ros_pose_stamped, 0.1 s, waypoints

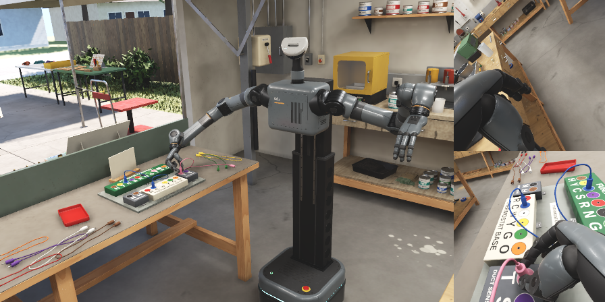R 441 -511 67, 2 72 -69, 97 -19 -17, 1, tips 15 34 123, 24 57 125, 6 45 64, -14 43 56. L 331 636 359, 0 0 -100, -100 0 0, 96, tips 17 13 122, 29 -106 123, 6 -107 125, -18 -107 121. Base. Camera 1761 1093 879, -69 -65 -33, -67 74 -6
right_pose: {position: {x: 0.4411, y: -0.5109, z: 0.0666}, orientation: {x: -0.731, y: -0.557, z: -0.248, w: 0.307}}
right_gripper: {position: 0.0008}
right_thumb: {thumb_x: 0.0154, thumb_y: 0.0338, thumb_z: 0.1231}
right_index: {index_x: 0.0244, index_y: 0.0571, index_z: 0.1247}
right_middle: {middle_x: 0.0056, middle_y: 0.0450, middle_z: 0.0635}
right_ring: {ring_x: -0.0135, ring_y: 0.0426, ring_z: 0.0560}
left_pose: {position: {x: 0.3313, y: 0.6358, z: 0.3593}, orientation: {x: -0.707, y: 0.707, z: -0.001, w: 0.000}}
left_gripper: {position: 0.0960}
left_thumb: {thumb_x: 0.0168, thumb_y: 0.0126, thumb_z: 0.1220}
left_index: {index_x: 0.0291, index_y: -0.1060, index_z: 0.1235}
left_middle: {middle_x: 0.0056, middle_y: -0.1069, middle_z: 0.1246}
left_ring: {ring_x: -0.0180, ring_y: -0.1070, ring_z: 0.1210}
base: {forward: 0.0000, left: 0.0000, turn_left: 0.000}

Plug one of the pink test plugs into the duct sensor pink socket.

right_pose: {position: {x: 0.4418, y: -0.5102, z: 0.0618}, orientation: {x: -0.734, y: -0.555, z: -0.242, w: 0.309}}
right_gripper: {position: 0.0000}
right_thumb: {thumb_x: 0.0185, thumb_y: 0.0525, thumb_z: 0.1171}
right_index: {index_x: 0.0234, index_y: 0.0402, index_z: 0.1177}
right_middle: {middle_x: 0.0056, middle_y: 0.0440, middle_z: 0.0648}
right_ring: {ring_x: -0.0133, ring_y: 0.0415, ring_z: 0.0570}
left_pose: {position: {x: 0.3322, y: 0.6354, z: 0.3597}, orientation: {x: -0.707, y: 0.707, z: 0.000, w: 0.000}}
base: {forward: -0.0001, left: 0.0000, turn_left: 0.000}
